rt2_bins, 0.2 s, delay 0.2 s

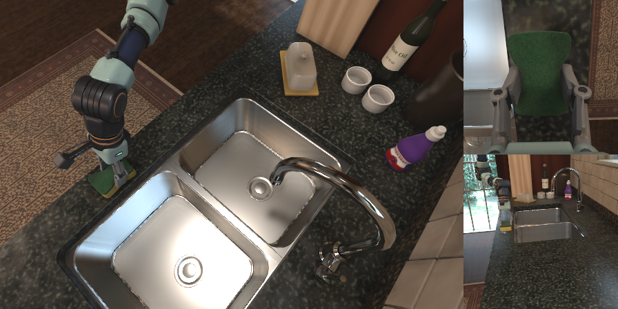R 102 -270 239, 1 -35 -94, -100 -1 0, 46. Base. Camera 468 -247 836, -28 33 -90, 74 67 2

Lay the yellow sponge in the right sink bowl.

0 145 135 142 128 128 140 136 128 128 128
